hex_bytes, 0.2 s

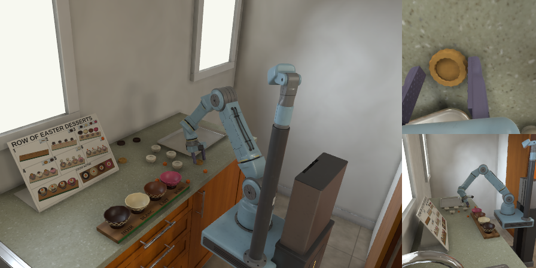R 34 861 1452, 24 94 -26, -75 1 -66, 53. Base. Camera 884, 3 43 90, 100 -7 0

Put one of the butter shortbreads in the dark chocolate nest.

7F97EA824800800800439800800800
